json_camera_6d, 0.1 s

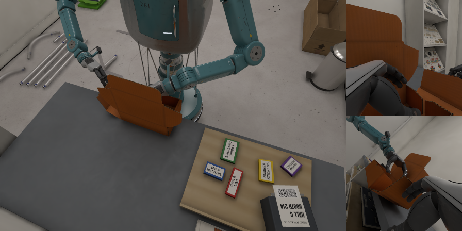R -310 -143 911, 40 83 38, 46 18 -87, 70, tips 15 4 124, 21 89 126, 4 90 125. L -150 -77 806, -67 14 73, 61 -45 65, 60, tips 16 -9 124, 21 -84 126, 4 -84 125. Base. Camera 1499, -3 -53 -85
{"right": {"position": [-0.310, -0.143, 0.911], "rotation": [0.797, -0.520, 0.308, 0.457, 0.184, -0.870], "gripper": 0.070, "thumb": [0.015, 0.004, 0.124], "index": [0.021, 0.089, 0.126], "middle": [0.004, 0.090, 0.125]}, "left": {"position": [-0.150, -0.077, 0.806], "rotation": [-0.421, -0.880, -0.220, 0.607, -0.453, 0.652], "gripper": 0.060, "thumb": [0.016, -0.009, 0.124], "index": [0.021, -0.084, 0.126], "middle": [0.004, -0.084, 0.125]}, "base": [0.000, 0.000, 0.000]}

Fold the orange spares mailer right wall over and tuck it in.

{"right": {"position": [-0.310, -0.143, 0.911], "rotation": [0.796, -0.521, 0.308, 0.457, 0.184, -0.870], "gripper": 0.070, "thumb": [0.015, 0.004, 0.124], "index": [0.021, 0.089, 0.126], "middle": [0.004, 0.089, 0.126]}, "left": {"position": [-0.134, -0.073, 0.803], "rotation": [-0.387, -0.919, -0.083, 0.711, -0.354, 0.608], "gripper": 0.060, "thumb": [0.016, -0.010, 0.124], "index": [0.021, -0.085, 0.126], "middle": [0.004, -0.085, 0.125]}, "base": [0.000, 0.000, 0.000]}
